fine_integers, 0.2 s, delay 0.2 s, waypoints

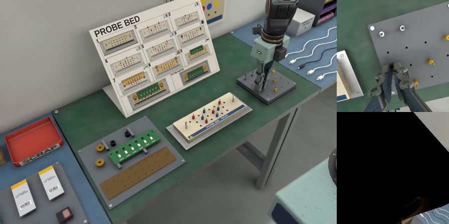R 471 -212 45, 0 0 -100, 6 -100 0, 7. Base. Camera -8 411 690, 61 -32 -72, -51 -86 -5
47077,-21170,4542,31377,893,-59,688,0,0,0

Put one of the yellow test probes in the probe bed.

47070,-21164,5034,31386,835,-85,0,-48,13,0
